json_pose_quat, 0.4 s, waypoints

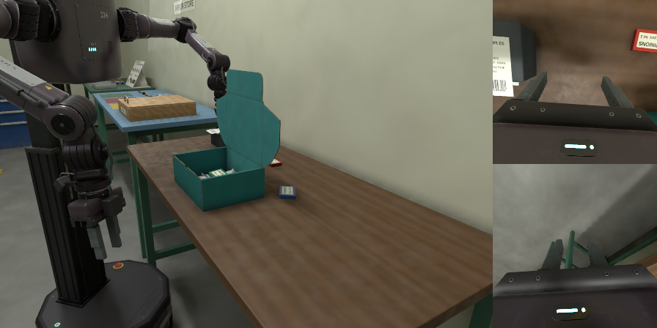R 427 -433 44, 14 -5 -99, 0 100 -5, 40. L 440 387 116, 21 19 -96, 67 -74 0, 92. Base. Camera 876 -947 446, -25 91 -33, 96 27 0
{"right": {"position": [0.427, -0.433, 0.044], "rotation": [0.068, -0.002, 0.997, -0.027], "gripper": 0.040}, "left": {"position": [0.440, 0.387, 0.116], "rotation": [0.052, -0.924, -0.354, -0.135], "gripper": 0.092}, "base": [0.000, 0.000, 0.000]}

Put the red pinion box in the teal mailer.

{"right": {"position": [0.427, -0.434, 0.043]}, "left": {"position": [0.513, 0.395, 0.099], "rotation": [0.054, -0.923, -0.350, -0.147]}}
